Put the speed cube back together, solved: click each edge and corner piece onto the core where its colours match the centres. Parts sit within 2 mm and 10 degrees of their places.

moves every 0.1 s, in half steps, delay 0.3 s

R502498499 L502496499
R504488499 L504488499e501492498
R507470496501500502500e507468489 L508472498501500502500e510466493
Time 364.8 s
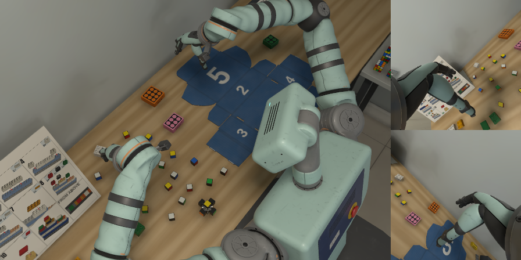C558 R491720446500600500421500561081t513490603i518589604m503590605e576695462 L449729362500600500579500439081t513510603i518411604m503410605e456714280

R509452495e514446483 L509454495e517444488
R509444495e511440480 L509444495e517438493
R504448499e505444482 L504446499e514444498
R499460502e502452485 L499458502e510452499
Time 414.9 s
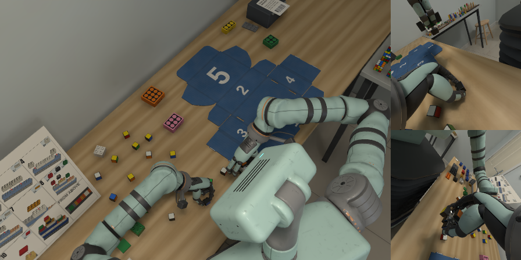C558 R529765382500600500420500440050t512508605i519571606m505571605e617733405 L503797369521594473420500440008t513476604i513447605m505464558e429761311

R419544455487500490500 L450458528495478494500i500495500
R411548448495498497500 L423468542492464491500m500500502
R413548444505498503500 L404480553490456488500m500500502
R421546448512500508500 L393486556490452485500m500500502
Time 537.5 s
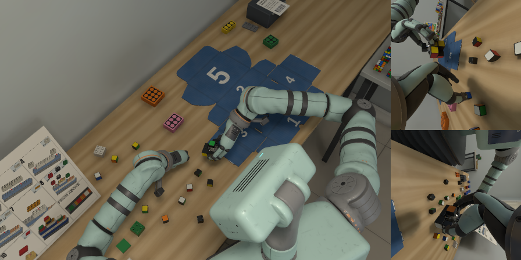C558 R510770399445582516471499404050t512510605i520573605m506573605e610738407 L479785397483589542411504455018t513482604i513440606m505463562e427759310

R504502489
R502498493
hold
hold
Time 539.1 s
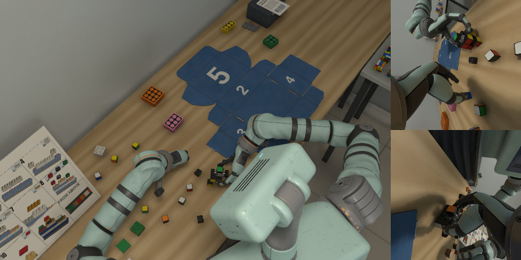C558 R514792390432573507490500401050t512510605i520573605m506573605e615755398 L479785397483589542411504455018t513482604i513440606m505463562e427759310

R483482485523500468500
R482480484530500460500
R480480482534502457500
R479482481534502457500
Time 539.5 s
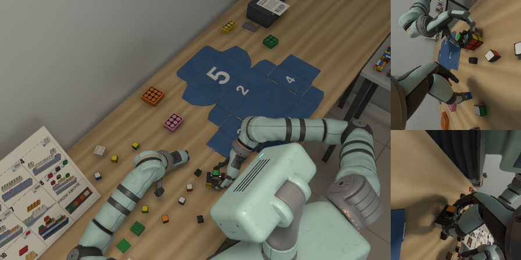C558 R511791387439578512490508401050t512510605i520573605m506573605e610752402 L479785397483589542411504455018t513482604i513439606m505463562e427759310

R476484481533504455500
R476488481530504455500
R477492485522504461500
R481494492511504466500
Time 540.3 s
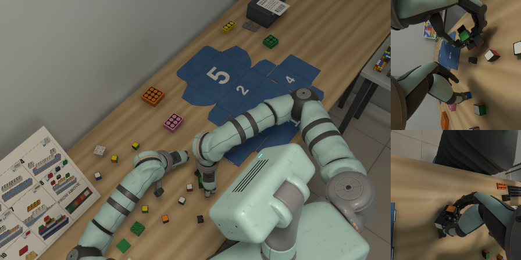C558 R504786382494587549507549413050t512510605i520572605m506573605e567728411 L479785397483589542411504455018t513482604i513439606m505463562e427759310

hold
R502498499498500501500
hold
R502498499
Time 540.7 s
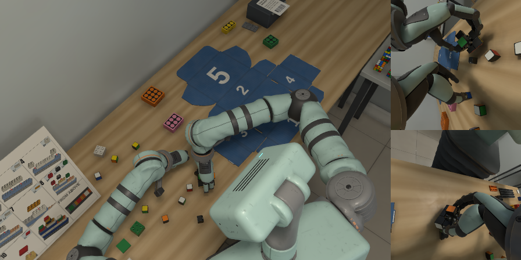C558 R503787385498595531508532405050t512510605i520572605m505573605e568730411 L479785397483589542411504455018t513482604i513440606m505463562e427759310

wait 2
R502504496
R502510490500502500500
R504514489
R504518492500502500500t505543486i498480497m500482497
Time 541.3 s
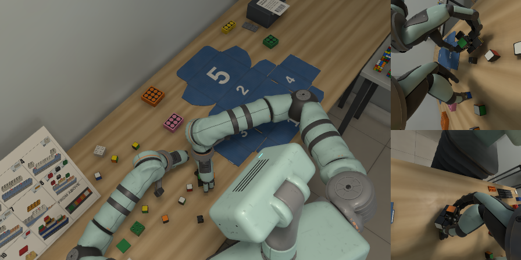C558 R503787385497595531508531405050t512510605i520572605m505573605e569730411 L479785397483589542411504455018t513482604i513440606m505463562e427759310

R502518493t504543487m500483496
R502518496
hold
R500512497
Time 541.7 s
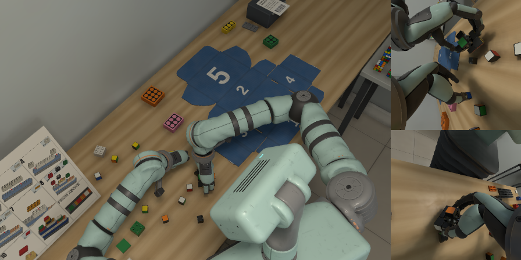C558 R503788384497595531507531405050t512506604i520568605m505569604e569731410 L479785397483589542411504455018t513482604i513440606m505463562e427759310

R500504500t504547485i499483497m499485497
R501496504498500501500
R506486508494500512500t504548485i499482497m499483496
R513474510492500525500t504545486i498480497
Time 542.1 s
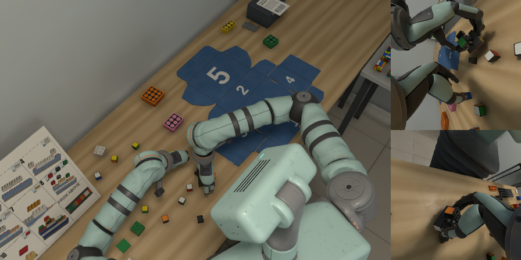C558 R503788384497595531506531405050t513505604i520567605m506567604e569731410 L479785397483589542411504455018t513482604i513440606m505463562e427759310

R523464509489504534500
R529462507488512539500t504542487
R527472504490528532500
R523486499492542522500
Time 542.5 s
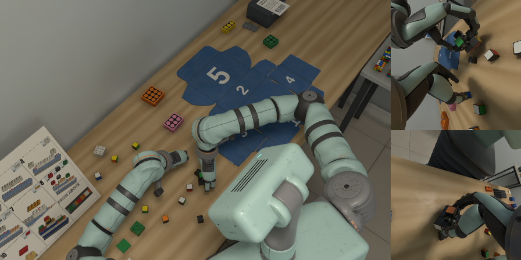C558 R504785385488596527504528404050t512507604i520570605m506570605e576732411 L479785397483589542411504455018t513482604i513440606m505463562e426759310

R520494499497550515500
R520496499498552510500t505543487m499480494
R519496498493552504500
R517498499489552499500
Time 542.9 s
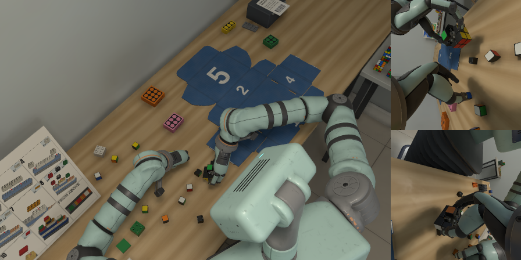C558 R509780386471592525478519404050t512507604i520570605m506570605e595736411 L479785397483589542411504455018t513482604i513440606m505463562e427759310

R516498500488552494500
R516498500487552493500e516500495
R516496500484552493500
R517496502478550492500 L503498497
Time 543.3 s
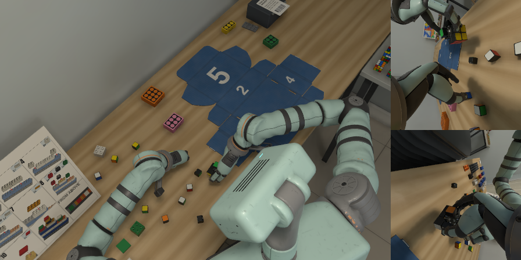C558 R513780387479593531441513420050t513507604i520570605m505570605e605735409 L479785397483589542411504455018t513482604i513440606m505463562e427759310

R515498503472546492500t503544486i499478496 L512498496493492498500
R514498504468544492500 L525496493485482494500
R514496504468544492500 L544498487482468491500e524510527
R514496504468542492500 L559500483482458491500e535518533
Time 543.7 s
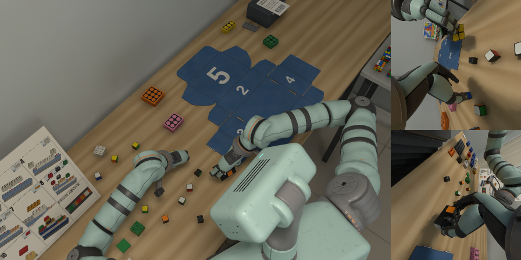C558 R518780387496597523415509448050t513507604i519570605m505570605e609734408 L479785397483589542411504455018t513482604i513440606m505463562e427759310

R515498503466540497500 L562500481489454499500e542518536
R515498503463540499500 L559498480498456504500e545520533
R517498505461538503500t504543487 L544496485504470505500
R515500506459534507500 L525498490503486503500
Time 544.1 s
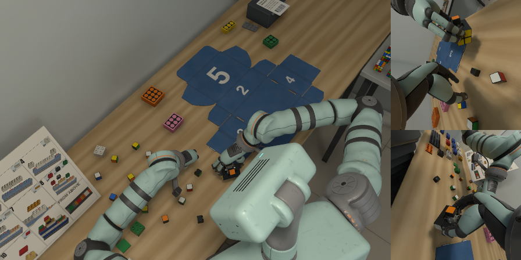C558 R521780388505600498403505477050t512507604i520570605m505570605e613732407 L488786395481595526423502436018t513482604i513439606m505463562e432761316

R514498504458532511500 L512498493
R514500504458532511500 L506498495
R514500504458532508500
R514500501459532510500
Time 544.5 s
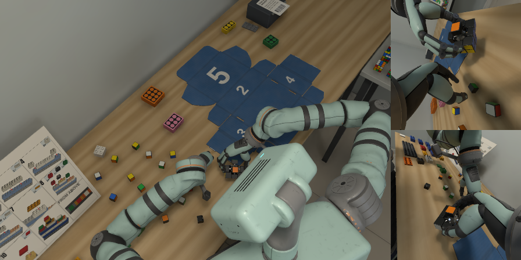C558 R524780388498595467400500505050t512507604i520570605m506570605e621732403 L497785392473594521440500420018t513482604i513439606m505463562e439764321

R513500500466526509500
R510500500477518506500
R504500499488510502500
hold
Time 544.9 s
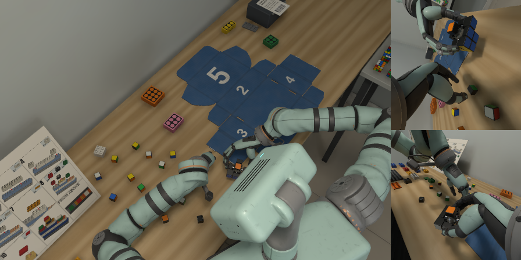C558 R527780389480578441405498530050t512507604i520570605m506570605e629734397 L498786392473594521440500420018t513482604i513439606m505463562e440764322

hold
hold
hold
hold
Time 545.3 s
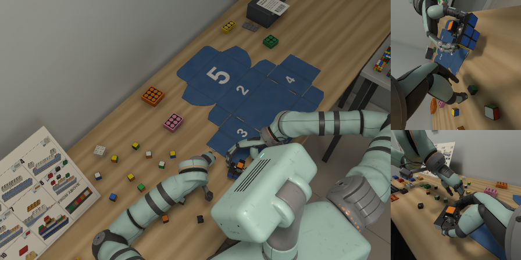C558 R528780389473571435408500539050t512507604i520570605m506570605e632735395 L498786392473594521440500420018t513482604i513439606m505463562e440764322

R496496495 L499498496
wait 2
Rt505543487i498479496 L499496498
hold
R500500497498500501500 L499498498
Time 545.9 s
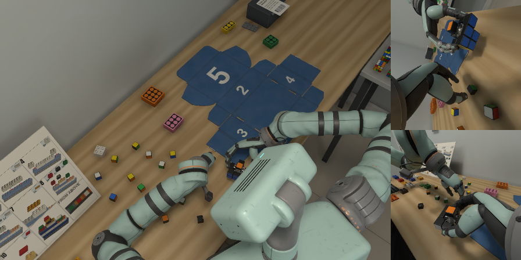C558 R527780389473571435408500539050t512507604i520570605m506570605e632735395 L498786391473594521440500420018t513482604i513439606m505463562e440764321

R499518496493500501500 L497510500
R497538497490498500500t503534493i498483498m500485496 L496524501500498500500
R497546497493498501500t501512499i499494500m500495499 L494534502
R497544497494498499500t500499500i500501500m500501500 L493538504t500497500i500503500
R497530497497500500500t500499500i501501500m500501500 L494530499t500495500i500506500
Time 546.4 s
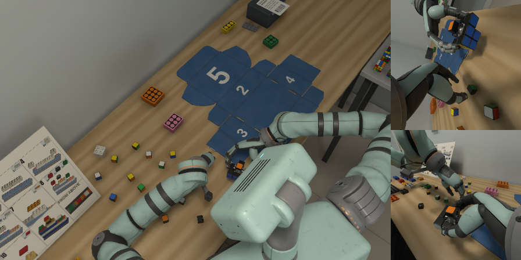C558 R528782388472569433408501539050t513507604i520570605m505570605e631737395 L498787392473594520440500420018t513482604i513439606m505463562e440765321

R500514497t500499500i500502500m500502500 L497516497
R500500497500500500500t500499500i500502500m500502500 L499506498t500496500i500506500
R500490497t500495499i500506500m500506500 Lt499496500i500506500
R499470498501498502500t500491499i500510500m500510500 L500498497t499496500i500506500
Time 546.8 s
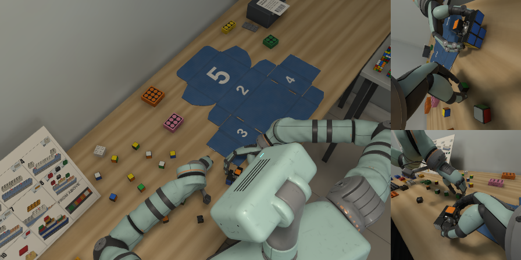C558 R527791388473566430407502537055t512504604i520571606m506571605e629745394 L497795393472594520441500420014t513480604i513442606m505463562e440768318

R499450498504494502500t500492500i500510500m500510500 L500496497t499500500i500502500
R497442497511484504500t500496500i500505499m500505500 L499486498500498500500t501496499i501505498m500500499
R497446497518472506500t500500501i500500499m499500500 L499476498500496500500t501492498i501509497m500500497
R496464495522462511500i500498500m500499500 L497466500500488500500t502488497i502511496
